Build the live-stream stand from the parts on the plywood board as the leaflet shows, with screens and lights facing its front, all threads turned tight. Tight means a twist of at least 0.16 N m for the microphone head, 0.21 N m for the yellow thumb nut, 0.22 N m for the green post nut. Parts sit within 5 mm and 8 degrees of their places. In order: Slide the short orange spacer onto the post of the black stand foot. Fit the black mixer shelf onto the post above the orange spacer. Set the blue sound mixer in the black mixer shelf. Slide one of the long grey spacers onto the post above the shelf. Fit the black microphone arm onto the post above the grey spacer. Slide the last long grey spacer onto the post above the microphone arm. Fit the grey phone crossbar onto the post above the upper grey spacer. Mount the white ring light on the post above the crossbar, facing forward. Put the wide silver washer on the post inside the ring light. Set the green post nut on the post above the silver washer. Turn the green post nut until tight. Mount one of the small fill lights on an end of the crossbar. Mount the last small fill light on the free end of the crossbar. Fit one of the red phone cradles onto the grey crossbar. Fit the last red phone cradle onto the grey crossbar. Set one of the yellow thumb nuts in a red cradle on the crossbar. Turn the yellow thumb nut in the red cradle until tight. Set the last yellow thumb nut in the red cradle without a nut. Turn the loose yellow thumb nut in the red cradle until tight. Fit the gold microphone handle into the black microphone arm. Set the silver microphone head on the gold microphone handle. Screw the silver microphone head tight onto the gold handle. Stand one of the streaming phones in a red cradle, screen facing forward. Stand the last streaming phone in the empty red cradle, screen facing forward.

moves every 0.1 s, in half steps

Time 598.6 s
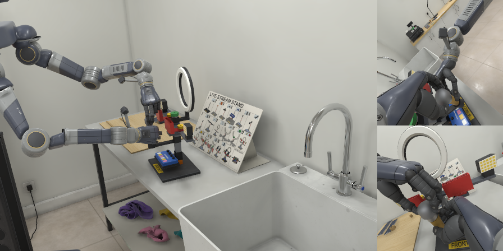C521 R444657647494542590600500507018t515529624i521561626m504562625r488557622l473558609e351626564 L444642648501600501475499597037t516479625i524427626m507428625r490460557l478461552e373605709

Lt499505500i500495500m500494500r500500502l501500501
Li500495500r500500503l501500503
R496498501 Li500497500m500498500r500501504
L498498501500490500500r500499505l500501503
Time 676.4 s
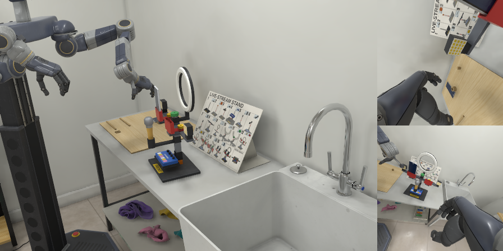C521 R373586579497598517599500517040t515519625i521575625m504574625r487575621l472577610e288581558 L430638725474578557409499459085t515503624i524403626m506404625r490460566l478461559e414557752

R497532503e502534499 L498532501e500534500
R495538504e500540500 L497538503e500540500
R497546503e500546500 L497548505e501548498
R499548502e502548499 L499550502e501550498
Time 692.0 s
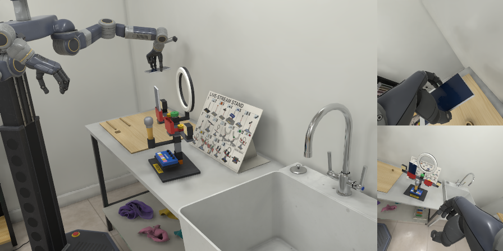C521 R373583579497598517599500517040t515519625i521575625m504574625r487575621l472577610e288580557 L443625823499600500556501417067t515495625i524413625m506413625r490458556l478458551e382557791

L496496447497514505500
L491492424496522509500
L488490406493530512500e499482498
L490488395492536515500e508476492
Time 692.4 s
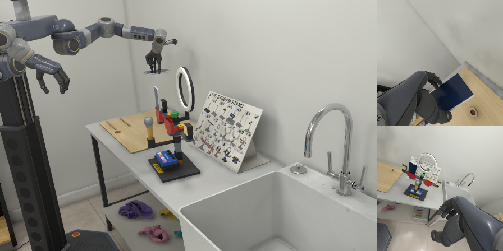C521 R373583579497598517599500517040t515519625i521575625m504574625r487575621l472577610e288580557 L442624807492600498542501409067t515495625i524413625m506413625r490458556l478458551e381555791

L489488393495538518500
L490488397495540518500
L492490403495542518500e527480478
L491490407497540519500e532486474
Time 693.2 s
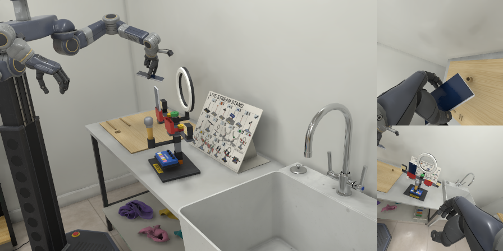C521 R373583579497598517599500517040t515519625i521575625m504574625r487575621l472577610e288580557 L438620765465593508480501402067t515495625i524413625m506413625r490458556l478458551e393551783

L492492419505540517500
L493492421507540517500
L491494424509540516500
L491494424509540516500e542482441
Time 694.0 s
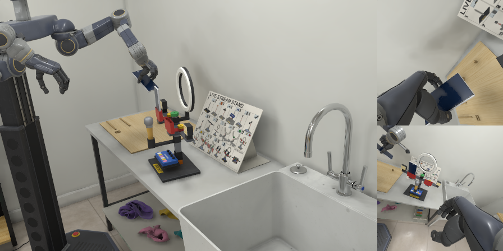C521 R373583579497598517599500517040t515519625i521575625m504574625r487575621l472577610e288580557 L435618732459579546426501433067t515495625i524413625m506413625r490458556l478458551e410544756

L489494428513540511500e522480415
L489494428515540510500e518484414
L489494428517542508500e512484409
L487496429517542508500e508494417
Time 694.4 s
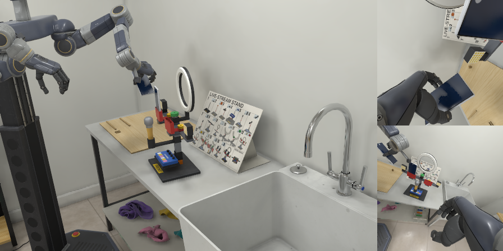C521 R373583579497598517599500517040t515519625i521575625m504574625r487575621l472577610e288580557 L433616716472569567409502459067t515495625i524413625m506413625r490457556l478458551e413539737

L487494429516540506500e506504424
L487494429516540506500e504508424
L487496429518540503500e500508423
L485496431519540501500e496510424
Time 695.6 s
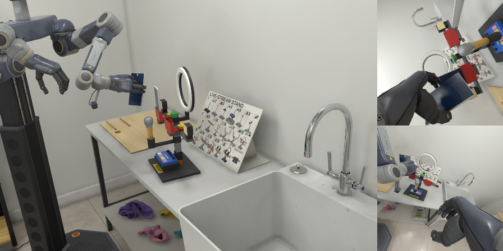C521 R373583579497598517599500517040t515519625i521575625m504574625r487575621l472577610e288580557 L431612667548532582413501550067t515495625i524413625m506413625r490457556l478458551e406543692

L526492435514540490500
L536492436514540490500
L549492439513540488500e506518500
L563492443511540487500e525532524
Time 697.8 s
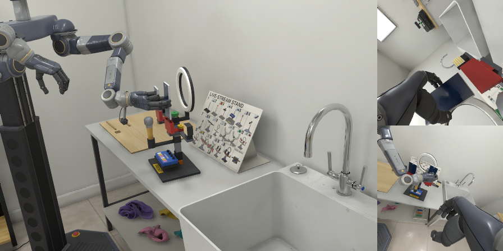C521 R373583579497598517599500517040t515519625i521575625m504574625r487575621l472577610e288580557 L465618633595499532468500595067t515495625i524413625m506413625r490457556l478458551e415566702

L496506499501496496500e496522495
L496508499501496496500e498532494
L496508499501496496500e496528495
hold
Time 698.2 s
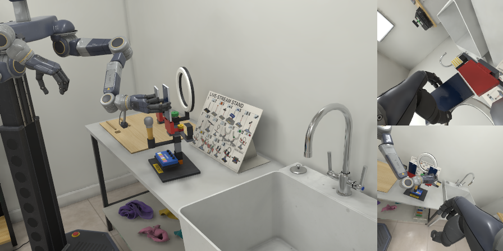C521 R373583579497598517599500517040t515519625i521575625m504574625r487575621l472577610e288580557 L464620632594496535465500594067t515495625i524413625m506413625r490457556l478458551e414572700

hold
hold
hold
L499502502
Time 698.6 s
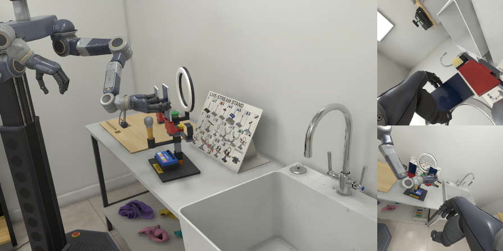C521 R373583579497598517599500517040t515519625i521575625m504574625r487575621l472577610e288580557 L464620633594496535465500594067t515495625i524413625m506413625r490457556l478458551e414572700

L501504502e500518506
L499506502e501524510
L499506504e500522508
L497508505e499516498
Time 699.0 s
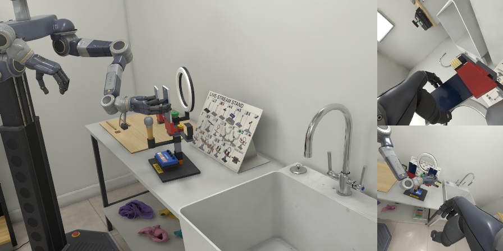C521 R373583579497598517599500517040t515519625i521575625m504574625r487575621l472577610e288580558 L464622632594496535465500594067t515495625i524413625m506413625r490457556l478458551e414576702

L499508504
L499514502
L499518502
L497522503
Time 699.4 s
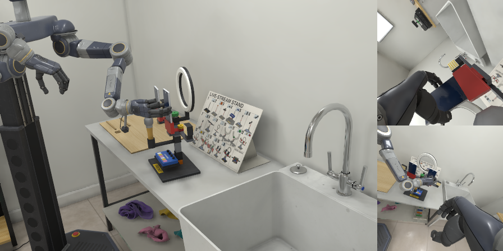C521 R373583579497598517599500517040t515519625i521575625m504574625r487575621l472577610e288580557 L464626633594496535465500594067t515495625i524413625m506413625r490457556l478458551e414578701

L497522503
L499520502
L499518502
L497514503
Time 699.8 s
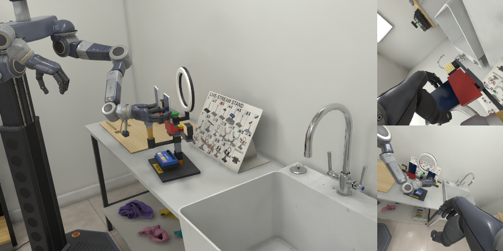C521 R373583579497598517599500517040t515519625i521575625m504574625r487575621l472577610e288580557 L464630632594496535465500594067t515495625i524413625m506413625r490457556l478458551e412582700

L497510505
L499506504
L499504502
hold
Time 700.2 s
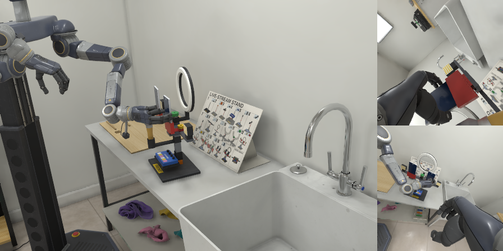C521 R373583579497598517599500517040t515519625i521575625m504574625r487575621l472577610e288580557 L464632632594496535465500594067t515495625i524413625m506413625r490457556l478458551e412583700

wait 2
Lt499495500i500503500m500503499
Lt501500500i500501500m500501500
Lt500502500i500498500m500498500
Lt500502500i500497500m500497500
Lt500503500i500496500m500496500
Lt500504500i500494500m500494500r500501502l500501501
Lt500503500r500504503l501503503
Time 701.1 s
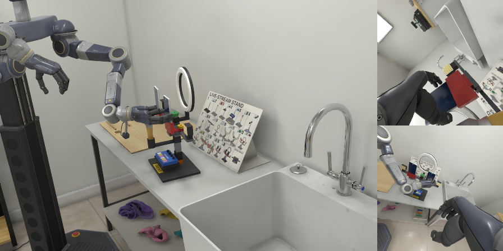C521 R373583579497598517599500517040t515519625i521575625m504574625r487575621l472577610e288580557 L464632632594496535465500594076t515499624i524409625m506409625r490457556l478458551e412583700

Lr500502506l501502505
Lr500501504l500501504
Lr500500503l500500503
L494500502r500499504l500500503
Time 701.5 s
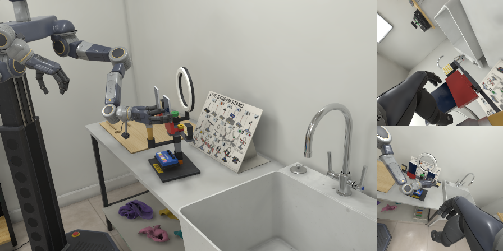C521 R373583579497598517599500517040t515519625i521575625m504574625r487575621l472577610e288580557 L464632632594496535465500594080t515501624i524406625m506406625r490460561l478461556e412583700

L485500500
L476500496
L471500491r500500502l500500502e491502482
L466500489
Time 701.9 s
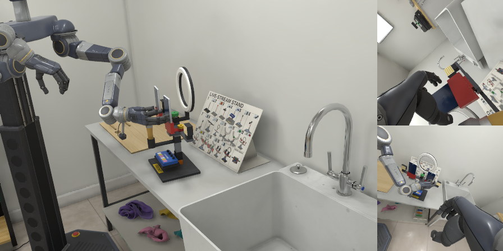C521 R373583579497598517599500517040t515519625i521575625m504574625r487575621l472577610e288580557 L460633631594496535465500594080t515501624i524406625m506406625r490459565l478461558e411584698

L459500488r500501501
L459500488
L469498492
L481500497
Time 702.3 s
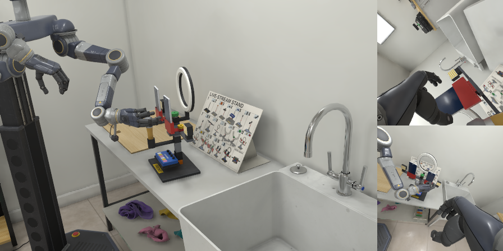C521 R373583579497598517599500517040t515519625i521575625m504574625r487575621l472577610e288580557 L452633628594496535465500594080t515501624i524406625m506406625r490460566l478461560e409585695

L492500500
hold
hold
L499498502
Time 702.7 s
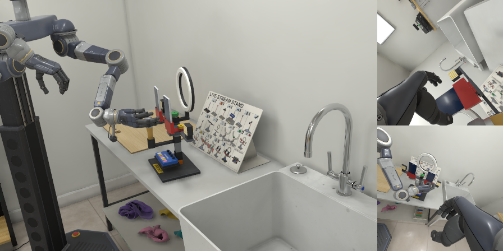C521 R373583579497598517599500517040t515519625i521575625m504574625r487575621l472577610e288580557 L451633628594496535465500594080t515501624i524406625m506406625r490460566l478461560e409585694

B503497500
B509490500
B518481501
B527472502
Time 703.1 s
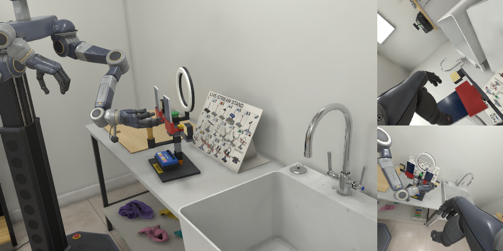C521 R376582573497599517599500517040t515519625i521575625m504574625r487575621l472577610e291580552 L454632622594496535465501594080t515501624i524406625m506406625r490460566l478461560e411585689

B535464503
B540459503
B541456502
B540457502
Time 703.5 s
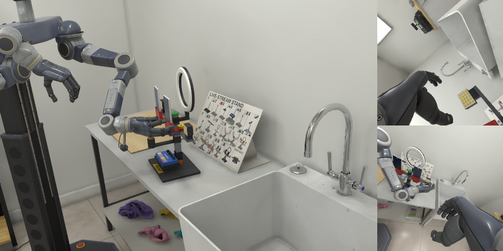C521 R391584549497598517598500518040t515519625i521575625m504574625r487575621l472577610e304580531 L468633599593496536464500593080t515501624i524406625m506406625r490460566l478461560e423585669

B538461503
B533466502
B525473502
B516483501
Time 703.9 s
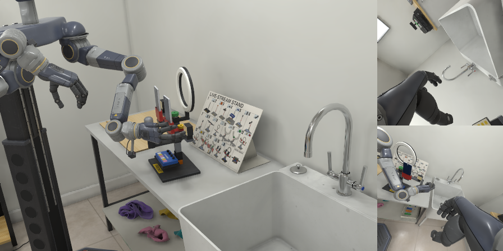C521 R401584533496598517598500518040t515519625i521575625m504574625r487575621l472577610e315580512 L478633583593496536463500593080t515501624i524406625m506406625r490460566l478461560e433585651

B507493500
hold
hold
hold
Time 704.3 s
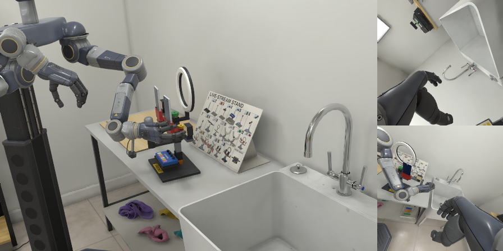C521 R400583534497599517598500518040t515519625i521575625m504574625r487575621l472577610e316580510 L477632584593496536464501593080t515501624i524406625m506406625r490460566l478461560e435585649

hold
hold
hold
hold
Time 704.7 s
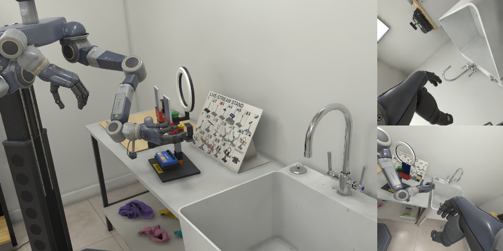C521 R401584532497598517598500518040t515519625i521575625m504574625r487575621l472577610e316580510 L478633582593496536464500593080t515501624i524406625m506406625r490460566l478461560e434585649

hold
L498510515499500502500
L498526523497502505500
L501544533495504512500
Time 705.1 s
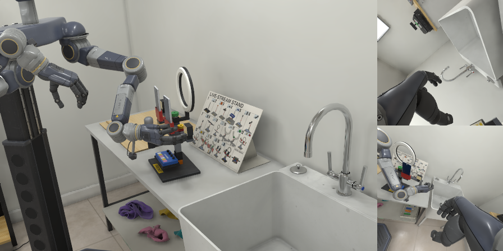C521 R400583533497598517598500518040t515519625i521575625m504574625r487575621l472577610e316580510 L478637586594499535465500594080t515501624i524406625m506406625r490460566l478461560e435587651

L501558541493504519500
L502560545493504521500e511514539
L500558546493504519500
L500546537495502514500e502524539
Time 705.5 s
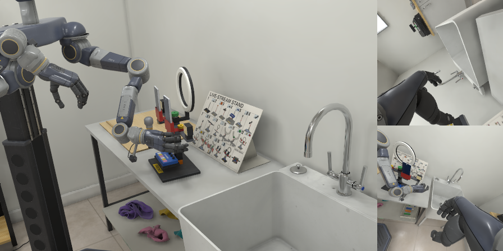C521 R401583533497598517598500518040t515519625i521575625m504574625r487575621l472577610e316580510 L479651595594515532467500594080t515501624i524406625m506406625r490460566l478461560e437590660

L499532525498500509500e497530534
R499500502 L499514513e497518519
hold
hold
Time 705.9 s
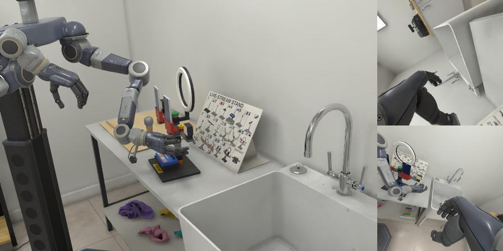C521 R401583533497598517598500518040t515519625i521575625m504574625r487575621l472577610e316580510 L479654597593517532467500594080t515501624i524406625m506406625r490460566l478461560e437594664

hold
L508500506498500501500
L515500508
L517498510
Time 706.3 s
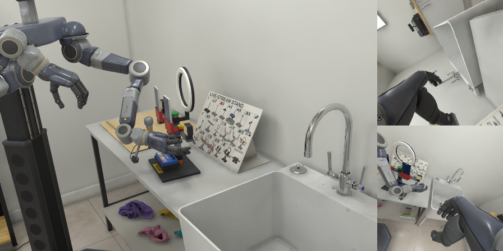C521 R401583533497598517598500518040t515519625i521575625m504574625r487575621l472577610e316580510 L481654598593518532467500594080t515501624i524406625m506406625r490460566l478461560e437594665

L514498506
L510498506
L505498505
L504498505
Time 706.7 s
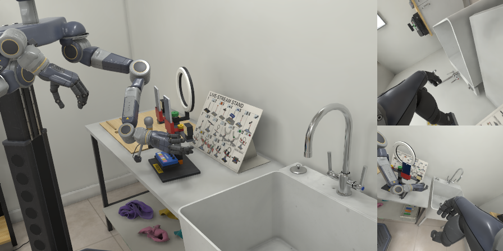C521 R401583533497598517598500518040t515519625i521575625m504574625r487575621l472577610e316580510 L483654598593518532467500594080t515501624i524406625m506406625r490460566l478461560e437594666

hold
L501498504
L503500503
hold
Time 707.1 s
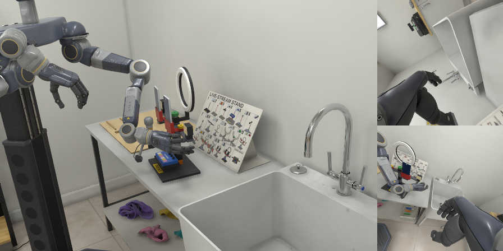C521 R401583533497598517598500518040t515519625i521575625m504574625r487575621l472577610e316580510 L484654599593518532467500594080t515501624i524406625m506406625r490460566l478461560e437593666

L501498504
L501498504
L503498503
hold
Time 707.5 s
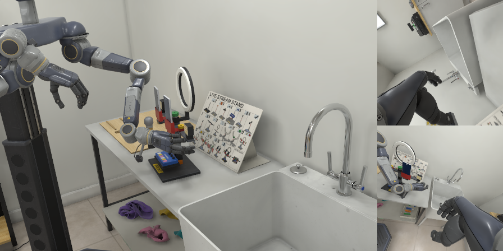C521 R401583533497598517598500518040t515519625i521575625m504574625r487575621l472577610e316580510 L485654599593518532467500594080t515501624i524406625m506406625r490460566l478461560e437593667

L501498504
L502498506
hold
L501500504
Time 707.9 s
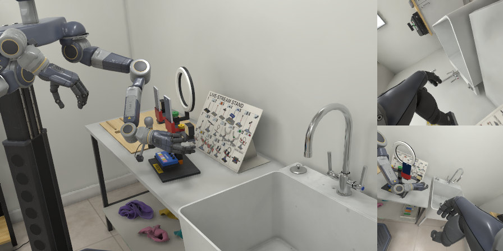C521 R401583533497598517598500518040t515519625i521575625m504574625r487575621l472577610e316580510 L485654599593518532467500594080t515501624i524406625m506406625r490460566l478461560e438593667

hold
L499498502500502500500t500499500
hold
hold
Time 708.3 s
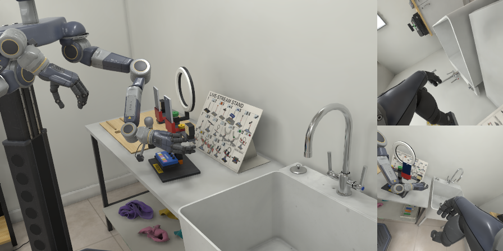C521 R401583533497598517598500518040t515519625i521575625m504574625r487575621l472577610e316580510 L485654599593518532468500595080t515500624i524406625m506406625r490460566l478461560e438593667

L487498497
L473496493
L462494490t500501500
L458490489e497500482
